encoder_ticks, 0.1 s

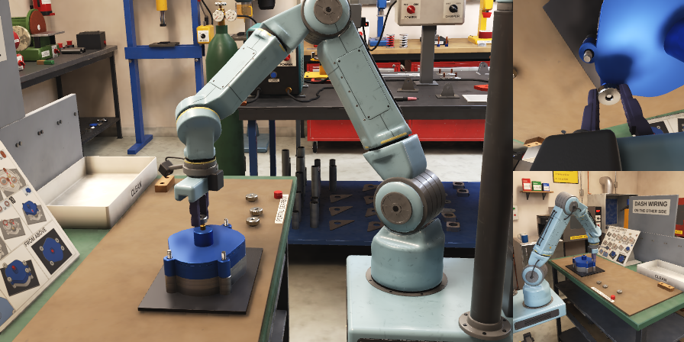R joints 31 24 49 117 -40 57 -149, 476 56 102, 1 0 -100, 24 97 0, 27. Torso joints 468. Base. Camera 203 1221 563, 13 -95 -30, -99 -13 -3
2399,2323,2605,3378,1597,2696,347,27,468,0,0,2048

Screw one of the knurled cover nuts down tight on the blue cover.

2349,2298,2540,3388,1644,2678,597,0,468,0,0,2048
